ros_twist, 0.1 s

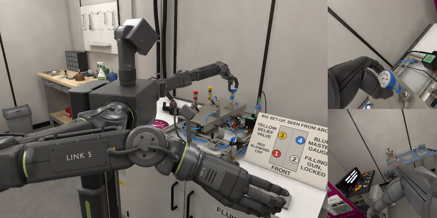R 454 -409 404, 67 61 -43, 67 -74 0, 81, tips 13 -10 103, 18 89 104, 3 90 105, -11 90 102, -24 88 86. L 494 778 279, 12 13 -98, -67 -72 -17, 43, tips 13 -8 105, 20 -65 105, 6 -64 105, -9 -36 47, -18 -35 42. Base. Camera 370 -769 650, -21 92 -33, 97 23 0

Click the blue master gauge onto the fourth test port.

right_twist: {linear: {x: 0.000, y: 0.000, z: 0.000}, angular: {x: 0.00, y: 0.00, z: 0.00}}
right_gripper: {position: 0.081}
right_thumb: {thumb_x: 0.000, thumb_y: 0.000, thumb_z: 0.000}
right_index: {index_x: 0.000, index_y: 0.000, index_z: 0.000}
right_middle: {middle_x: 0.000, middle_y: 0.000, middle_z: 0.000}
right_ring: {ring_x: 0.000, ring_y: 0.000, ring_z: 0.000}
right_little: {little_x: 0.000, little_y: 0.000, little_z: 0.000}
left_twist: {linear: {x: 0.000, y: 0.000, z: 0.000}, angular: {x: 0.00, y: 0.00, z: 0.00}}
left_gripper: {position: 0.028}
left_thumb: {thumb_x: 0.000, thumb_y: 0.000, thumb_z: 0.000}
left_index: {index_x: 0.000, index_y: 0.000, index_z: 0.000}
left_middle: {middle_x: 0.000, middle_y: 0.000, middle_z: 0.000}
left_ring: {ring_x: 0.000, ring_y: 0.000, ring_z: 0.000}
left_little: {little_x: 0.000, little_y: 0.000, little_z: 0.000}
cmd_vel: {linear: {x: 0.000, y: 0.000}, angular: {z: 0.00}}
